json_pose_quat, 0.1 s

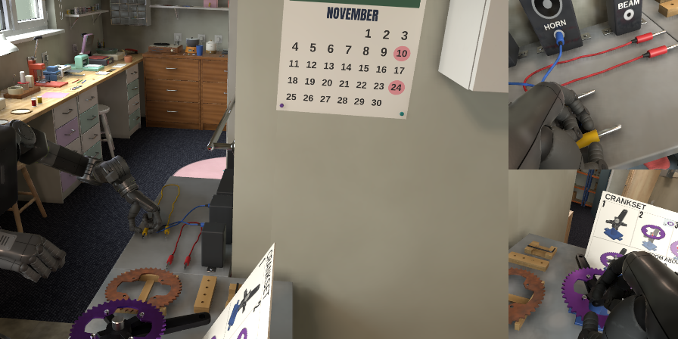R 424 -348 1022, 34 38 -86, 94 -13 31, 7, tips 17 31 106, 18 62 108, 6 44 74, -10 40 66, -22 39 60. L 464 138 841, 3 -42 -91, -100 -7 0, 7, tips 17 -31 106, 18 -63 108, 6 -44 74, -10 -40 66, -21 -39 60. Base. Camera 873 -1157 1578, -6 93 -36, 100 8 4
{"right": {"position": [0.424, -0.348, 1.022], "rotation": [0.025, -0.704, -0.658, -0.264], "gripper": 0.007, "thumb": [0.017, 0.031, 0.106], "index": [0.018, 0.062, 0.108], "middle": [0.006, 0.044, 0.074], "ring": [-0.010, 0.040, 0.066], "little": [-0.022, 0.039, 0.060]}, "left": {"position": [0.464, 0.138, 0.841], "rotation": [0.149, 0.715, -0.664, 0.158], "gripper": 0.007, "thumb": [0.017, -0.031, 0.106], "index": [0.018, -0.063, 0.108], "middle": [0.006, -0.044, 0.074], "ring": [-0.010, -0.040, 0.066], "little": [-0.021, -0.039, 0.060]}, "base": [0.000, 0.000, 0.000]}

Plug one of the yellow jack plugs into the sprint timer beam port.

{"right": {"rotation": [0.025, -0.704, -0.659, -0.264], "ring": [-0.010, 0.040, 0.065], "little": [-0.021, 0.039, 0.060]}, "left": {"position": [0.465, 0.138, 0.836], "gripper": 0.006, "index": [0.017, -0.062, 0.108], "ring": [-0.009, -0.040, 0.066], "little": [-0.021, -0.039, 0.059]}}
